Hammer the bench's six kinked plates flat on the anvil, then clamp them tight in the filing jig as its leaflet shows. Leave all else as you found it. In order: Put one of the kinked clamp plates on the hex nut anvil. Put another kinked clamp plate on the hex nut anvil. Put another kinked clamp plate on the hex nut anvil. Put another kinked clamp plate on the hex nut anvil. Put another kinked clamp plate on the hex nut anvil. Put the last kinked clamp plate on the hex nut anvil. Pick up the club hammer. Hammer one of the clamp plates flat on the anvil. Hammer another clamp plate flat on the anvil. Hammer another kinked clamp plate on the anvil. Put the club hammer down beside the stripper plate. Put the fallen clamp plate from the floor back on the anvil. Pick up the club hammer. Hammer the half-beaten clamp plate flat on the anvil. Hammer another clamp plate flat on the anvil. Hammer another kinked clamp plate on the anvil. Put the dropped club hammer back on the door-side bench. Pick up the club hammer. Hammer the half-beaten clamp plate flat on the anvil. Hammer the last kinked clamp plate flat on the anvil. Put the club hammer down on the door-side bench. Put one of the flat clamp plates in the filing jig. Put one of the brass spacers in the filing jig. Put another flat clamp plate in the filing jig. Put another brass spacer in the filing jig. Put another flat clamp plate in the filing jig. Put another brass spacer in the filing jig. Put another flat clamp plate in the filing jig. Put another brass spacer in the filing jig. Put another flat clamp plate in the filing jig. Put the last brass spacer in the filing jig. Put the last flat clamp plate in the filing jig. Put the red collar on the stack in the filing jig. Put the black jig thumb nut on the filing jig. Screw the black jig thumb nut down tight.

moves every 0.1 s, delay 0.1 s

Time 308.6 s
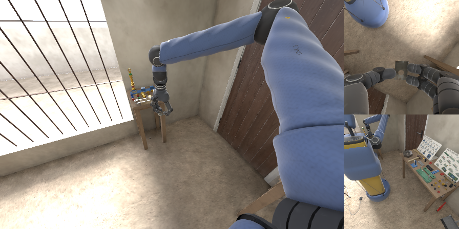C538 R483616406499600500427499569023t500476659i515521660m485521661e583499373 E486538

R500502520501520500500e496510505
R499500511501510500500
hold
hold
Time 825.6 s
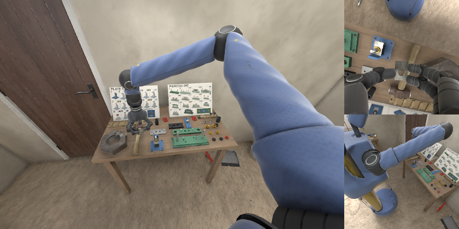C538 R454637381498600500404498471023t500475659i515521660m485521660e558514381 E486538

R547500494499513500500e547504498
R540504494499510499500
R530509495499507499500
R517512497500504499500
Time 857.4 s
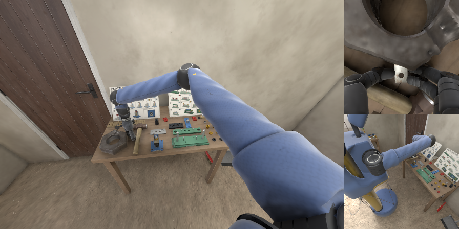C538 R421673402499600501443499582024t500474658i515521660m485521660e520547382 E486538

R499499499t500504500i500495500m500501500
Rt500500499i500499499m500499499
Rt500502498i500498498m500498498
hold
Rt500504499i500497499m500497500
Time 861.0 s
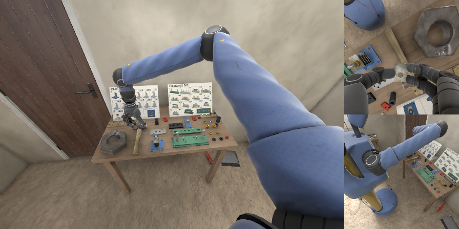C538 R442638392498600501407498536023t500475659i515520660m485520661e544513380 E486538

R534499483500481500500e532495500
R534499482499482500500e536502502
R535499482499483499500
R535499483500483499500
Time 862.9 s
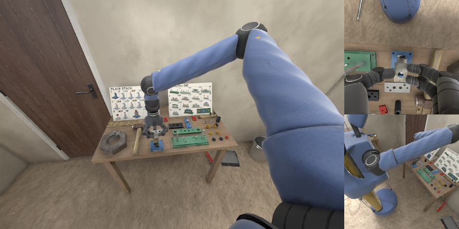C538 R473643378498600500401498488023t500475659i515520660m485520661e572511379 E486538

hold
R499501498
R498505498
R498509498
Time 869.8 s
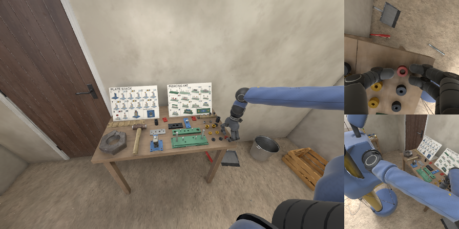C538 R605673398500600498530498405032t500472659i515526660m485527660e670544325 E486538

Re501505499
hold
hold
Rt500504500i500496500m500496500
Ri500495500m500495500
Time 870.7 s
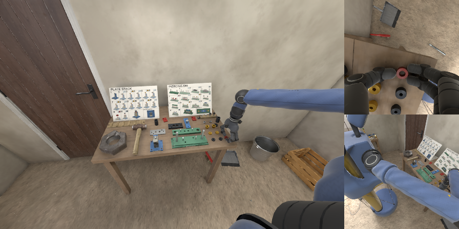C538 R605674398500600498530498405021t500477659i515521660m485521660e670546325 E486538

Rt500500499i500495500m500499500
Ri500501500
Rt500501498i500500499m500498499
Rt500504499i500499499m500497499
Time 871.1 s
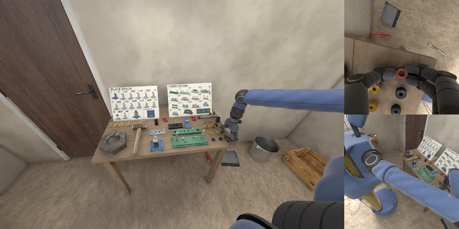C538 R605673398500600498530498405019t500477658i515518660m485519660e670546325 E486538

Rt500503499
Rt500503500i500498500m500497499
Rt500503499i500498499
Rm500496498
Ri500497499
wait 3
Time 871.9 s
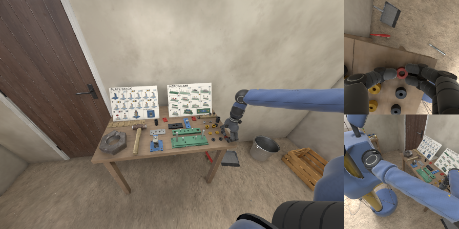C538 R605673398500600498530498405017t500478658i515517660m485519660e670546325 E486538

R499482499
R499464499
R499447499
R498442498t500504499m500495498
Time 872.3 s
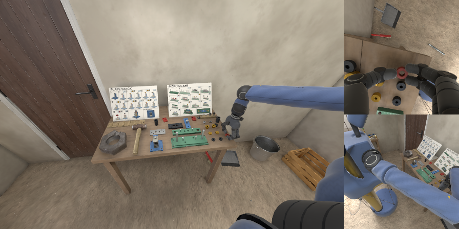C538 R605661398500600499530499405017t500478658i515517660m485519660e672544321 E486538

R499451499500501499500
R499465499i500497499e499490499
R499472499
R498471499
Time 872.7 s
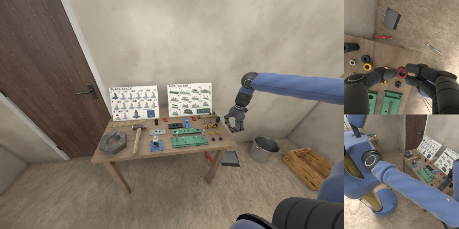C538 R605643398501600499529499404017t500478658i515517660m485519660e673539319 E486538

R491473497499501500500e496485503
R472478495499504500500
R453484493499508500500
R442493492499512499500
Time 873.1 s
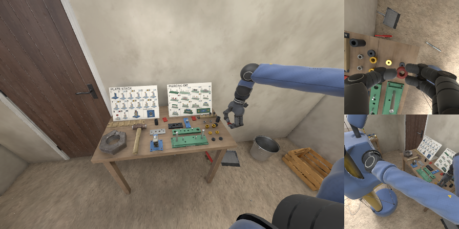C538 R594636397500600499524499403017t500478658i515517660m485519660e669533324 E486538

R439498491500515500500e474486532
R438500491500517500500e471478532
R438499490500518501500e465474533
R438499490500519501500e464481533
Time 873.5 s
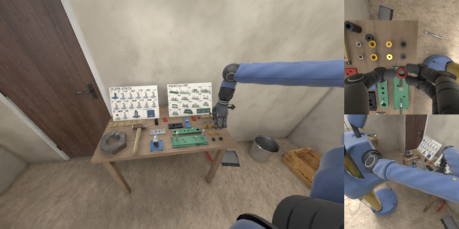C538 R566636393501600499497499400017t500478658i515517660m485519660e656523338 E486538

R438500491500520501500e464489533
R437501491500521501500e463492533
R438500491500522501500e460496533
R437500490500523501500e458496532
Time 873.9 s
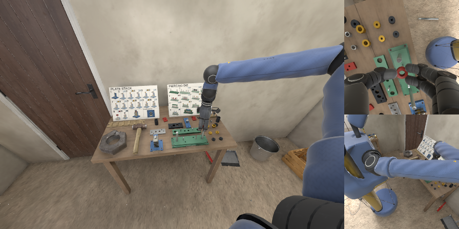C538 R544636390501600499470499405017t500478658i515517660m485519660e638518353 E486538

R437500490500523501500e456498531
R437500490500522501500e456499529
R437500490500521501500e453500528
R438500490500520501500e451500526
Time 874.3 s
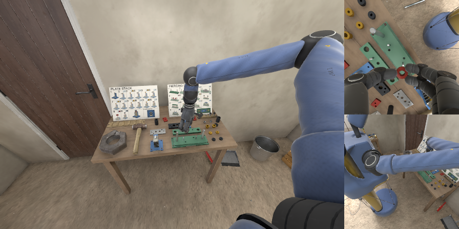C538 R515637386500600499438499421017t500478658i515517660m485519660e617516366 E486538

R438500491500520501500e450502524
R438500491500519501500e449503522
R439500490500517501500e448503519
R441499490500514501500
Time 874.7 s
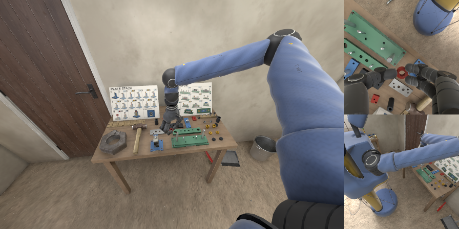C538 R493637383500600499421499438017t500478658i515517660m485519660e594516376 E486538

R446501491500512501500
R454504493501509501500
R466509495501506501500
R482513496500503501500i500496498m500494497e483509505
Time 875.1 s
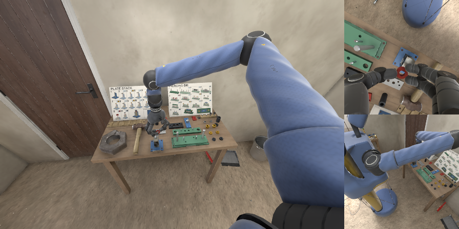C538 R474640380500600499414499450017t500478658i515517660m485519660e576519381 E486538

R494513498t500503499i500497498m500495497e494509503
R499507499m500494497
Rt500502500m500495498
hold
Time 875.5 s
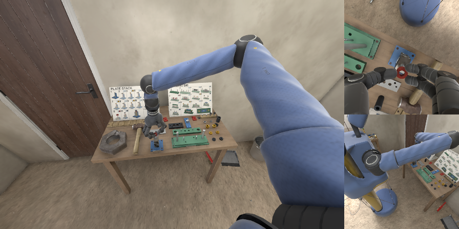C538 R472644380499600499413499450017t500478659i515517660m485518660e574521382 E486538

R499499498
Ri500498499
hold
hold
R500501497
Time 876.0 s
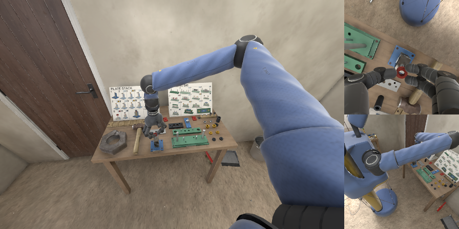C538 R472644380499600499413498450017t500478659i515516660m485518660e575521382 E486538

R501505496
R500509497
R500510499
R499509499
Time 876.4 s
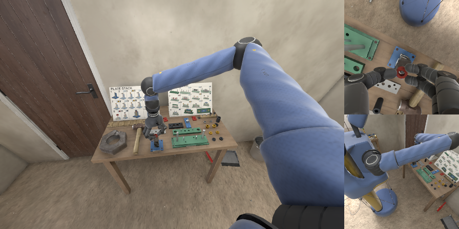C538 R473647380499600499413498450017t500478659i515516660m485518660e574523382 E486538

R499506499
R500504498
R500504499
hold
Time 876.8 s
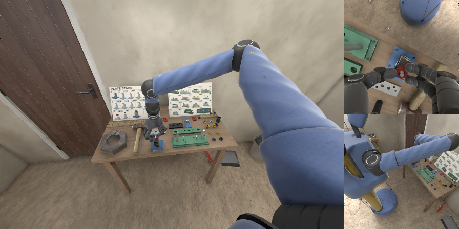C538 R473650379499600499413498450017t500478659i515517660m485518660e574525383 E486538

hold
R500499499t500504498m500495497
hold
Rm500496498
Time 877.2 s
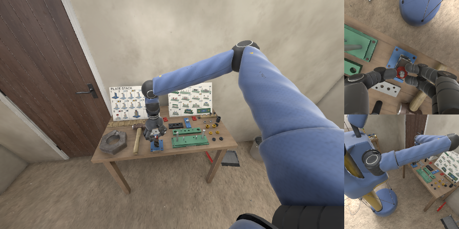C538 R473650379499600499413498450017t500478659i515517660m485518660e574525383 E486538

Rt500501500i500499500m500498499
Rt500499501i500501500m500501500
R499499499t500497501i500502500m500502500
Rt500496500i500504500m500503500
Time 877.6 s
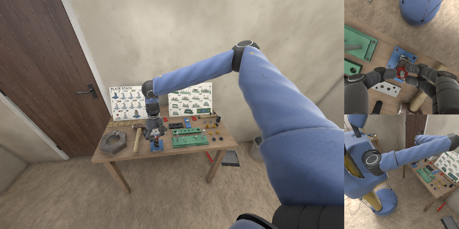C538 R473650379499600499413498450019t500477660i515518660m485520661e574525383 E486538

Rt500495500i500505500m500505500
Rt500492500i500510500m500509500
Rt500494500i500509500
Rt500497499
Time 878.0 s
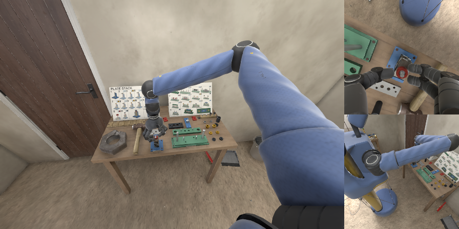C538 R473650379499600499413498450035t500469660i515527660m485527661e574525383 E486538

hold
hold
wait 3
R500496499
R500483499
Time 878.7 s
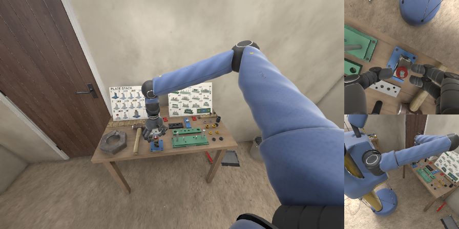C538 R473649379499600499413498450038t500469658i515529660m485529661e574525383 E486538

R501469499501499500500e507481495
R511463504500496500500e517477492
R524466510500492500500e529479489
R540480517500486500500e541487487
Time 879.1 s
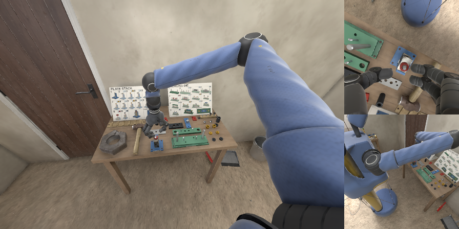C538 R478637382498600500416498445038t500469658i515529660m485529661e582517379 E486538

R550492521500480499500
R554499523500476499500
R554500523500474499500
R554499522500471499500e546498483
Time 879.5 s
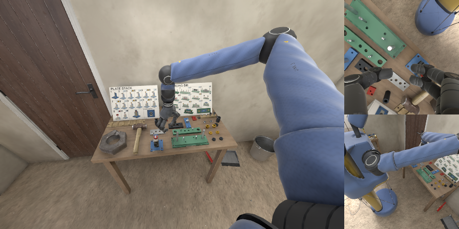C538 R500636391499600499438498421038t500469658i515529660m485529661e601515373 E486538

R553498522500469500500e542497482
R554499522501467499500e539498482
R555499523501466499500e538500481
R554499523501465499500e534500481
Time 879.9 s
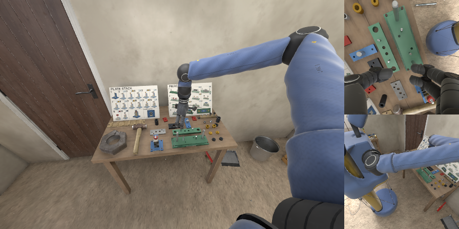C538 R522636401499600498481498402038t500469658i515529660m485529661e618514365 E486538

R554499523501464499500e532500481
R553499523501464499500e529500482
R554499523501465499500e528501482
R554498522501466499500e525501483
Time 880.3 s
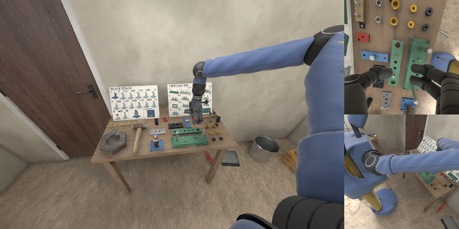C538 R545636411500600499532499405038t500469658i515529660m485529661e631513357 E486538

R554498522501466499500e522501484
R553498522501468499500e520501485
R554499523501469499500e518502486
R554498523501472499500e517503487
